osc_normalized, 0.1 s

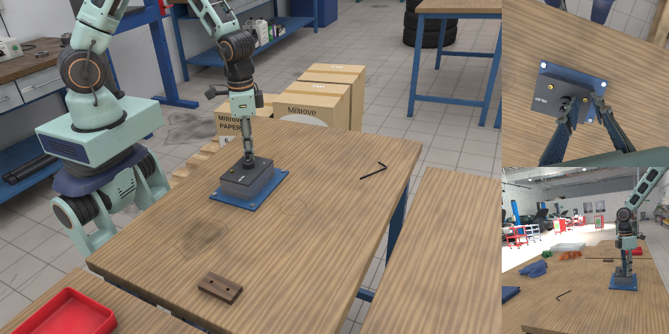R 402 157 961, -1 1 -100, -55 84 1, 29. Base. Camera 928 -589 1477, -49 69 -53, 85 52 -11

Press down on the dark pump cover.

[0.000, 0.000, 0.000, 0.000, 0.000, 0.000, 0.56, 0.000, 0.000, 0.000]
